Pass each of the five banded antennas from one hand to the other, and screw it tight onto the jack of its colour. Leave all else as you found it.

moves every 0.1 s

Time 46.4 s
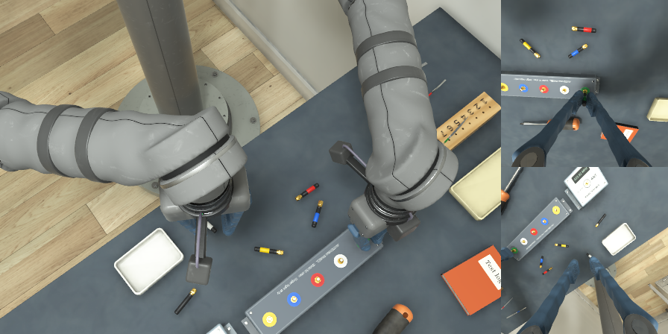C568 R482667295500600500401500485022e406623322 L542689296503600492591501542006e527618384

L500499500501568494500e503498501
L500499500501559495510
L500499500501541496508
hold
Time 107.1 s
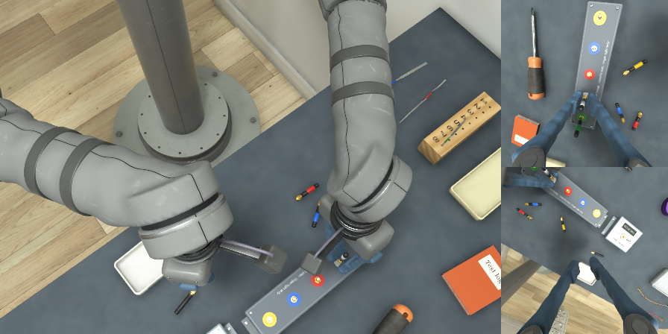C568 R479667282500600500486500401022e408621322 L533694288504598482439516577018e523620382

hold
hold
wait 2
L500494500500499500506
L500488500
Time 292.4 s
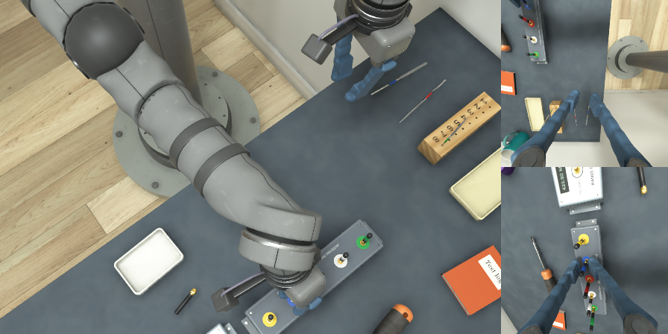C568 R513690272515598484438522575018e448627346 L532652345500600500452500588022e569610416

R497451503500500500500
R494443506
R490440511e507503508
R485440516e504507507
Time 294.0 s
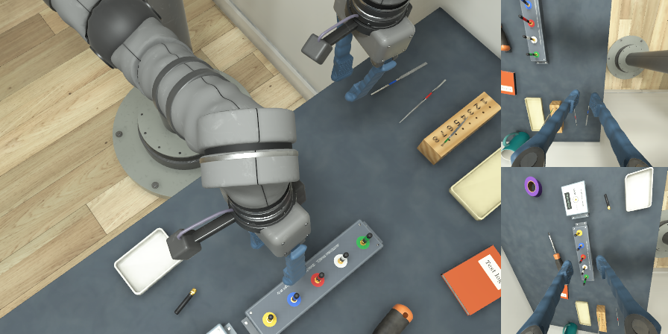C568 R505655282514598484438522575050e453631353 L532652345500600500452500588022e569610416

hold
hold
hold
hold
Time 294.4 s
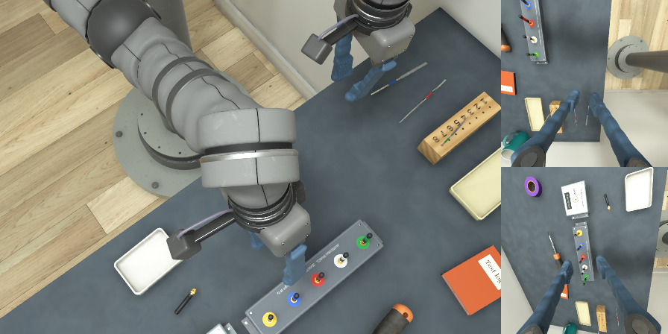C568 R505655282514598484438522575050e453631353 L532652345500600500452500588022e569610416

done
